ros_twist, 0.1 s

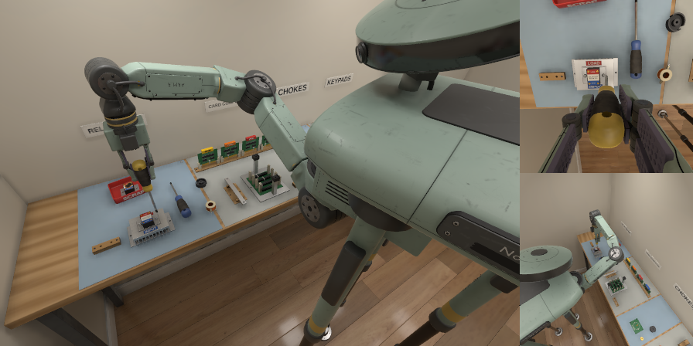R 629 281 222, 1 0 -100, -29 -96 0, 31. Base. Camera 66 419 637, 53 -56 -64, -71 -70 3

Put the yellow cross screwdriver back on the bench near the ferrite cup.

twist: {linear: {x: 0.026, y: -0.211, z: 0.097}, angular: {x: -0.01, y: -0.14, z: 0.58}}
gripper: {position: 0.000}
cmd_vel: {linear: {x: 0.000, y: 0.000}, angular: {z: 0.00}}
